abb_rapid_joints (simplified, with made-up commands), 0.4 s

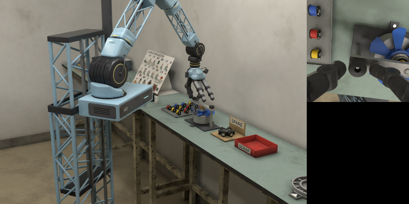R joints -80 38 -11 107 12 36 94, 266 608 148, 0 1 -100, 84 -54 0, 35, tips 0 -30 176, 30 125 156, 0 28 178, -30 125 156. Torso joints 561. Base. Camera 969 -1486 793, -40 87 -30, 91 42 -1
MoveAbsJ [-80.0,37.5,-11.2,107.2,11.5,36.0,94.1], v10, fine, tool0;
g_MoveTo 35.2;
Set_thumb [0.0,-30.3,175.6];
Set_index [30.3,125.1,156.4];
Set_middle [0.0,28.1,177.7];
Set_ring [-30.3,125.1,156.4];
Set_torso [561.0];
Set_base [0.0,0.0,0.0];

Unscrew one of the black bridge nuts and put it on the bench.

MoveAbsJ [-89.1,39.3,-23.2,107.1,23.7,38.0,131.7], v150, fine, tool0;
g_MoveTo 35.0;
Set_thumb [0.0,-30.7,175.6];
Set_middle [0.0,28.4,177.5];
Set_ring [-30.3,125.2,156.3];
Set_base [-0.1,0.0,0.0];
